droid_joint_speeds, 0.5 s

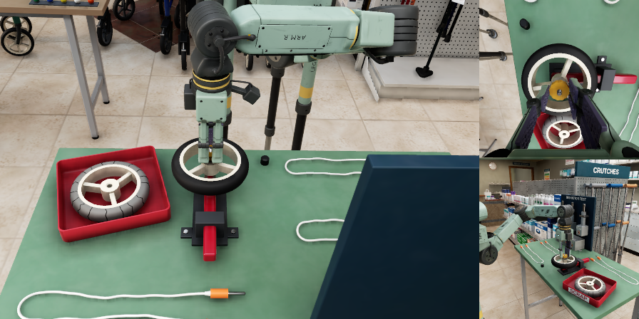R joints -17 119 77 102 59 95 -167, 567 -297 122, -1 0 -100, 97 -22 0, 33. Torso joints 568. Camera 1174 -445 670, -69 24 -68, 28 96 6

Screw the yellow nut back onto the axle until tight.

[0.05, -0.17, -0.12, 0.00, 0.14, 0.16, 0.97, 0.76, 0.000]
